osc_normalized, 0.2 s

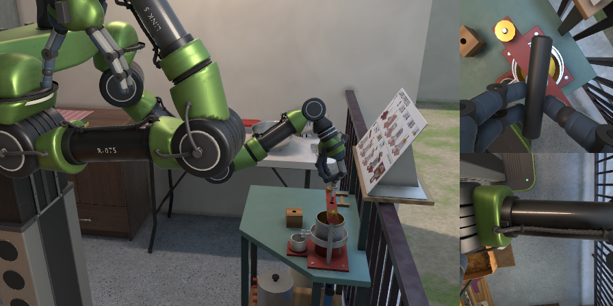R 237 -244 1569, 0 0 -100, 100 0 0, 126, tips 0 -75 146, 12 74 147, -12 74 147. L 687 407 1103, 8 16 -98, 78 -62 -4, 11, tips 0 13 145, 12 -15 146, -12 -15 146. Base. Camera 631 -930 1762, -19 90 -40, 98 20 -1

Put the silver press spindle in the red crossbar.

[0.000, 0.000, 0.000, 0.000, 0.000, 0.000, -1.00, 0.000, 0.000, 0.000, 0.000, 0.000, 0.000, 0.000, 0.000, 0.000, 0.000, -0.005, -0.059, 0.000, 0.000, 0.000, 1.00, 0.000, 0.000, 0.000, 0.000, 0.000, 0.000, 0.000, 0.000, 0.000, 0.000, 0.000, 0.000]
